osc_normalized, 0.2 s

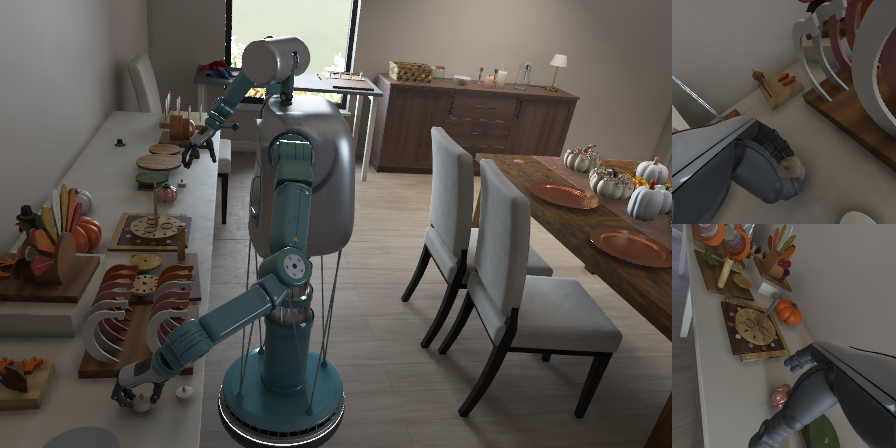R 319 -451 171, 0 0 -100, 82 57 0, 96, tips 15 -12 123, 21 106 124, 4 106 125. L 392 625 33, 0 -19 -98, -100 0 0, 28, tips 15 -24 124, 24 -66 126, 6 -68 125. Base. Camera 227 1535 907, -20 -88 -43, -98 17 11

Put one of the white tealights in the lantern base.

[0.000, 0.000, 0.000, 0.000, 0.000, 0.000, -1.00, 0.000, 0.000, 0.000, 0.000, 0.000, 0.000, 0.000, 0.000, 0.000, 0.001, 0.001, 0.279, 0.000, 0.000, 0.000, 0.73, 0.004, -0.009, -0.004, 0.000, 0.000, 0.000, 0.000, 0.000, 0.000, 0.000, 0.000, 0.000]
